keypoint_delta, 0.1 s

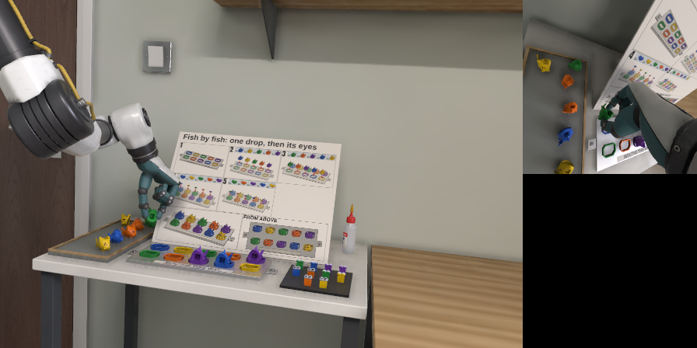R -238 257 1099, -9 98 -15, 68 18 72, 11, tips 15 28 124, 16 64 126, 6 45 63, -10 43 56, -22 42 51. Base. Camera 336, 1 13 99, 100 -6 0

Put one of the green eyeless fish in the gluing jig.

R540502480502503513494499489t501512497i501489497m500500501r500500500l500500500 B500500500
